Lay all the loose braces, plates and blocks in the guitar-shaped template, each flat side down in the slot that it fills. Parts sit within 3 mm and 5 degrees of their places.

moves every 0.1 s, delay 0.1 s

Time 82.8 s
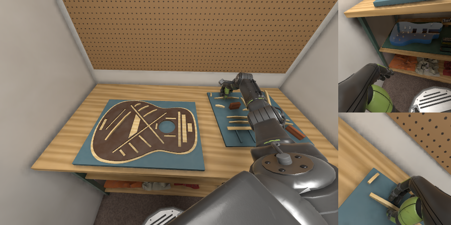C546 R590636417500600500500500600014t515532624i524561626m507561625r490540566l479539559e582585319 L436664228537592512559487420096t515512623i521394624m504394625r487393622l472396602e470596140 E471546

Rt500504500i500494500m500495500
Rt500504500i500494500m500495500
Rt500504500i500494499m500494500
Rt500502499i499497499m500499499
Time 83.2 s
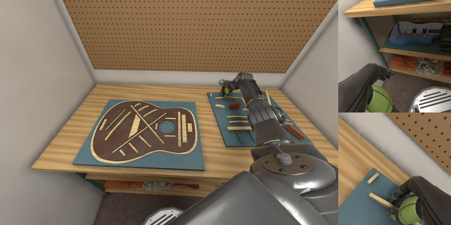C546 R591636418500600500500500600005t515535625i525554626m507555626r490540566l479539559e582585319 L436664228537592512559487420096t515512623i521394624m504394625r487393622l472396602e470596140 E471546

Rt500507497i499496498m499498498r500500498l500501499
R499500500t501509497m499498498r500500497l500500497
R499496500m499496499
R499492499i499496499r500500497l501500497
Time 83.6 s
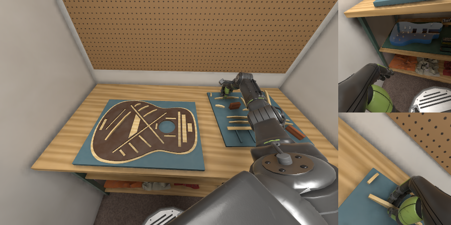C546 R590636418500600500500500600004t515535624i524554626m506555625r490540564l479539557e582584319 L436664228537592512559487420096t515512623i521394624m504394625r487393622l472396602e470596140 E471546

R499486499m500496498r500500497
R499480500i498495498r500500497l500501498
R499473500
R500470499r500501498l500501498
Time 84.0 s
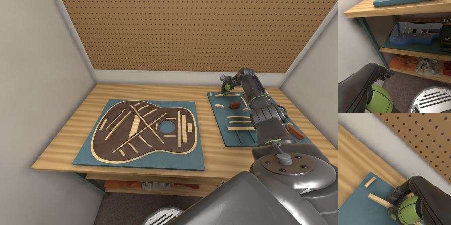C546 R590628418501600500500500600004t515535624i524554626m506555625r491540560l479540554e584583319 L436664228537592512559487420096t515512623i521394624m504394625r487393622l472396602e470596140 E471546

R499473499
R499479500
R499486500r499501498l500501499
R499491500
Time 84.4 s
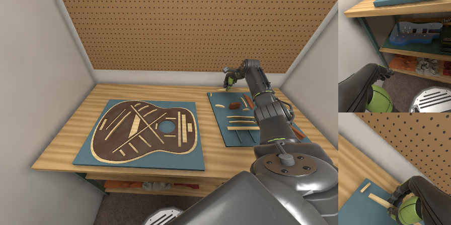C546 R591618418500600500500500600004t515535624i524554626m506555625r491541559l479541553e586580319 L436664228537592512559487420096t515512623i521394624m504394625r487393622l472396602e470596140 E471546

hold
hold
hold
hold
R491500497500498500500
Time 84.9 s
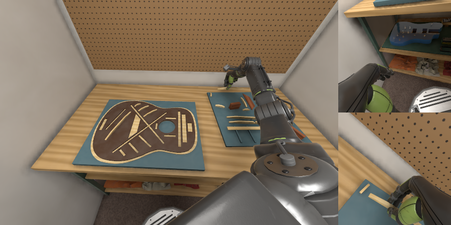C546 R590616418500600500500500600004t515535624i524554626m506555625r490542557l478541552e586579319 L436664228537592512559487420096t515512623i521394624m504394625r487393622l472396602e470596140 E471546

R481500493500496500500
R470500490500494500500
R461501487500493500500
R454501485500491500500e506509491
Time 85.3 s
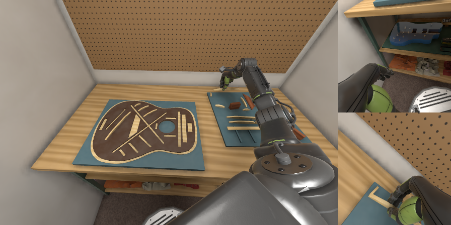C546 R579616414501600500492500600004t515535624i524554626m506555625r490542557l478541552e588583316 L436664227537592512559487420096t515512623i521394624m504394625r487393622l472396602e470596140 E471546

R451501483500490500500
R449501483500490500500
R449501483500491501500
R449501483499491501500
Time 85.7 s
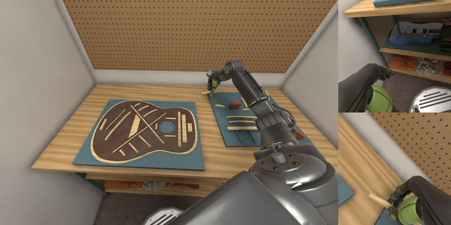C546 R560616408501600501479499598004t515535624i524554626m506555625r490542557l478541552e589586314 L436664228537592512559487420096t515512623i521394624m504394625r487393622l472396602e470596140 E471546

R449501483499490500500
R449500483500490500500
R450501483500490500500
R450501484500490500500
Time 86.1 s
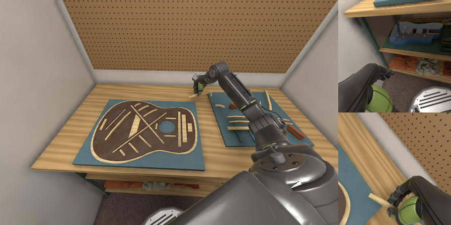C546 R538616400501600501465499594004t515535624i524554626m506555625r490542557l478541552e584590315 L436664227537592512559487420096t515512623i521394624m504394625r487393622l472396602e470596140 E471546

R449501484500490500500
R449501483500490501500
R450501483500490501500
R450501483500491500500
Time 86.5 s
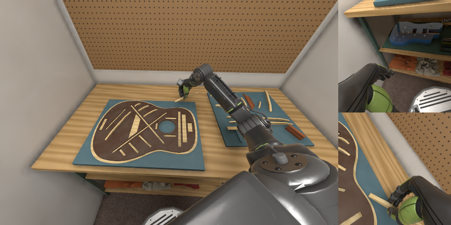C546 R516616393500600501452499587004t515535624i524554626m506555625r490542557l478541552e576594317 L436664228537592512559487420096t515512623i521394624m504394625r487393622l472396602e470596140 E471546

R450501484500491500500
R450500484500490500500t500508498i500496499r500501500
R450500484500490500500
R450501484500490501500
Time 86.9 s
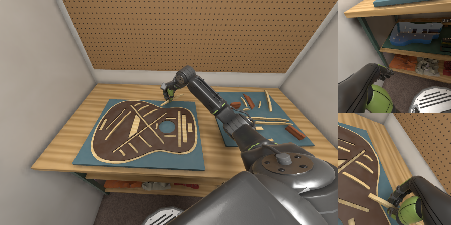C546 R494616386501600502439499579004t515535624i524554626m506555625r490542557l478541552e565596320 L436664228537592512559487420096t515512623i521394624m504394625r487393622l472396602e470596140 E471546

R450501483500490501500
R450501483500491500500
R451501484500491500500
R450501484500490501500
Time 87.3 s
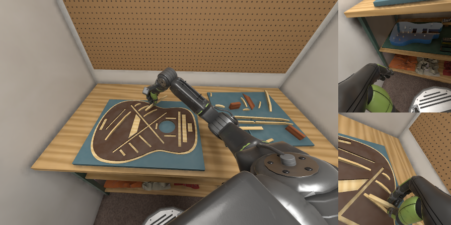C546 R473616379500600501429499570004t515535624i525554626m506555625r490543558l478541552e551597322 L436664228537592512559487420096t515512623i521394624m504394625r487393622l472396602e470596140 E471546

R450501484500490501500
R450500483501491500500
R450500483501491500500
R451501484500490501500
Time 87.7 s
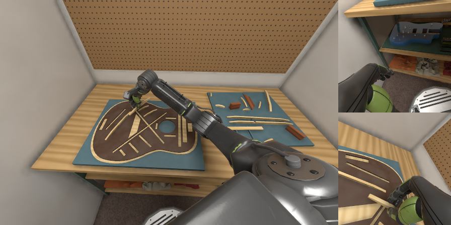C546 R451616371500600502419499559004t515535624i525554626m506555625r490543558l478541552e535596323 L436664228537592512559487420096t515512623i521394624m504394625r487393622l472396602e470596140 E471546

R451502484500490501500
R451505484500491501500
R452509485501491501500
R461516487501493500500
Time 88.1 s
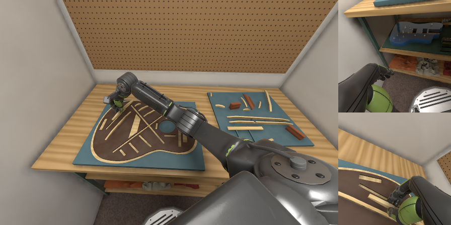C546 R429617364499600501411499546004t515535624i525554626m506555625r490543558l478541552e518592321 L436664228537592512559487420096t515512623i521394624m504394625r487393622l472396602e470596140 E471546

R473521491501495500500
R486521496500497501500
R496517499 L501501500
R500510500
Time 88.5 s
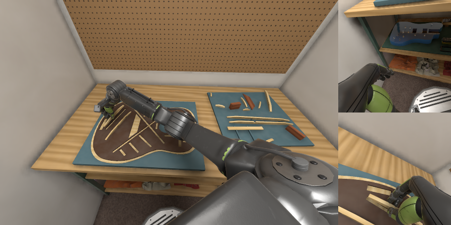C545 R419624365499600502408499540004t515535624i525554626m506555625r490543558l478541552e508589322 L437663232537592512559487420096t515512623i521394624m504394625r487393622l472396602e471595145 E471546

Rt502508498
hold
R501501500
hold
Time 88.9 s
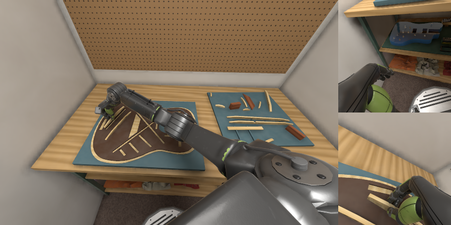C546 R419627361499600502408498540004t516536624i525554626m506555625r490543558l478541552e508591316 L436664228537592512559487420096t515512623i521394624m504394625r487393622l472396602e470596140 E471546

hold
R502501500
hold
hold
R501500500
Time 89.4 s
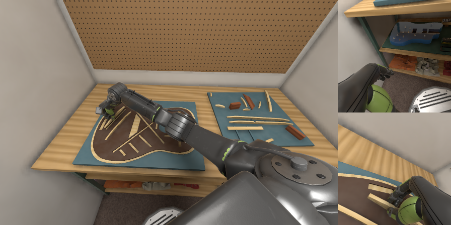C546 R419627361499600502408498540004t516536624i525554626m506555625r490543558l478541552e508591316 L436664228537592512559487420096t515512623i521394624m504394625r487393622l472396602e470596140 E471546

hold
hold
R500505502501501499500i498495498
R500508505503503498500
R500507503
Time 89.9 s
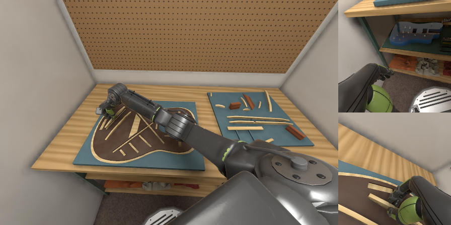C546 R419628362500600503409499541004t515535624i524554626m506555625r490543558l478541552e508591316 L436664228537592512559487420096t515512623i521394624m504394625r487393622l472396602e470596140 E471546

R500505501501502499500
R500504500501500500500
R500502499501498500500
R500502499501499500500
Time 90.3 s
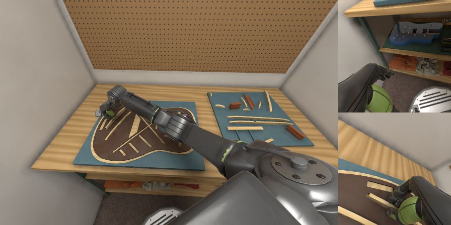C546 R419630362501600505409499542004t515535624i524554626m506555625r490543558l478541552e508591316 L436664228537592512559487420096t515512623i521394624m504394625r487393622l472396602e470596140 E471546

R500502499500502500500
R499502498501501500500
R500501497501499499500
R500501498
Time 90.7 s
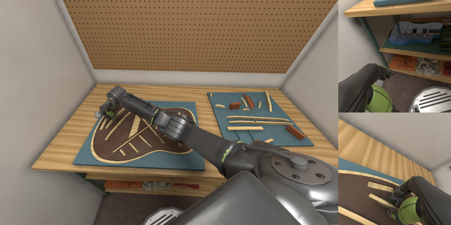C546 R419630362502600507409499542004t515535624i524554626m506555625r490543558l478541552e508592315 L436664228537592512559487420096t515512623i521394624m504394625r487393622l472396602e470596140 E471546

hold
hold
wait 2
R501501500499500501500
R500502501498499501500
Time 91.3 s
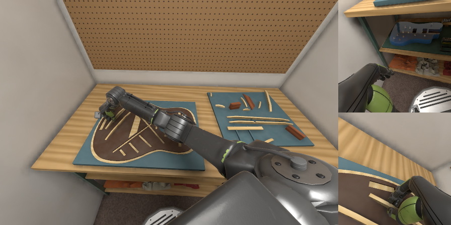C546 R419630361502600506409499542004t515535624i524554626m506555625r490543558l478541552e507592315 L436664228537592512559487420096t515512623i521394624m504394625r487393622l472396602e470596140 E471546

R500502501498499501500
R501501500499500501500
R502501500499502501500
R501501500498501500500
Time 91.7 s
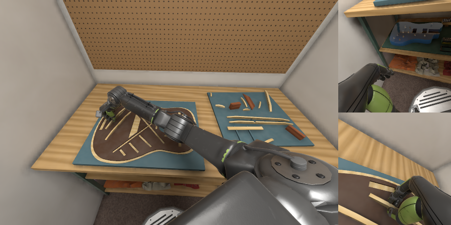C546 R419631362500600504409499542004t515535624i524554626m506555625r490543558l478541552e508592315 L436664228537592512559487420096t515512623i521394624m504394625r487393622l472396602e470596140 E471546

R500501501
R500501501499499501500
hold
hold
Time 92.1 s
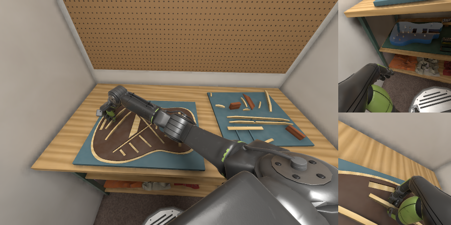C546 R419631362500600502409499542004t515535624i524554626m506555625r490543558l478541552e507591316 L436664228537592512559487420096t515512623i521394624m504394625r487393622l472396602e470596140 E471546

Rt500508498i499496499m500497499
Rt500506498i499497499m500498499
Rt500502500i500499500m500499500
Rt500499500i500501500m500501500
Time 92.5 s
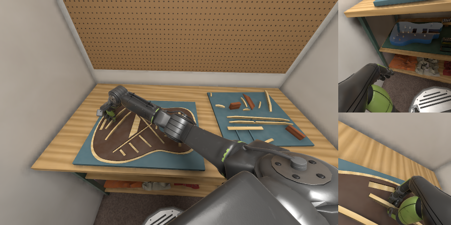C546 R419631362500600502409499542004t515535624i524555626m506555626r490543558l478541552e507591316 L436664228537592512559487420096t515512623i521394624m504394625r487393622l472396602e470596140 E471546

Rt500497500i500503500m500503500
Rt500495500i500505500m500505500
Rt500491499i500511499m500509499r500498503l500500502
Rt500495500m500507500r500498504l500500503
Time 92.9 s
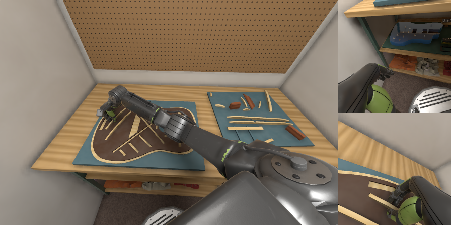C546 R419631362500600502409499542016t515530625i524561626m507561625r490542558l478541553e507591316 L436664228537592512559487420096t515512623i521394624m504394625r487393622l472396602e470596140 E471546

Ri500505500r500499502l500500503
Ri500501500r500500502l501498504
Rt500501500r500500502
R501500500l500499503
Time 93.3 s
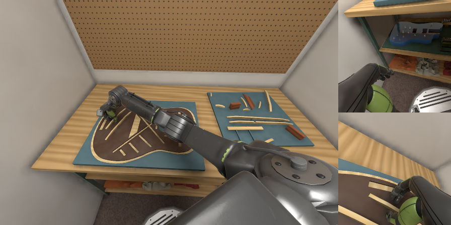C546 R419631362500600502409499542023t515527625i524566625m507565625r490541562l479540557e507591316 L436664228537592512559487420096t515512623i521394624m504394625r487393622l472396602e470596140 E471546

R501498500r500500502
R501495500r500500502
R500491500r500500502l501500501
R503486500500501500500r500500502
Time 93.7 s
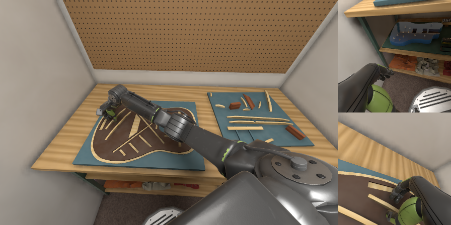C546 R419629362500600502409499542023t515528625i524566625m507565626r490541565l478540559e507591316 L436664228537592512559487420096t515512623i521394624m504394625r487393622l472396602e470596140 E471546

R515478502500504500500
R531472505500507499500
R544478508500510499500e536507513
R550488510500512500500
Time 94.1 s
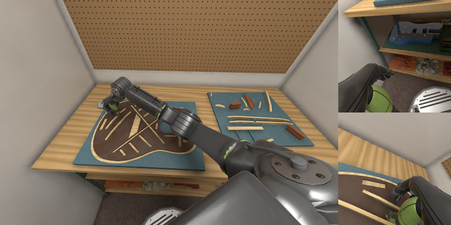C545 R428618368500600502413499548023t515528625i524566625m507565626r490540566l479540559e514591323 L437663232537592512559487420096t515512623i521394624m504394625r487393622l472396602e471595145 E471546

R553496510499513500500
R554499510499513500500
R554501510499513499500
R554501510499513499500
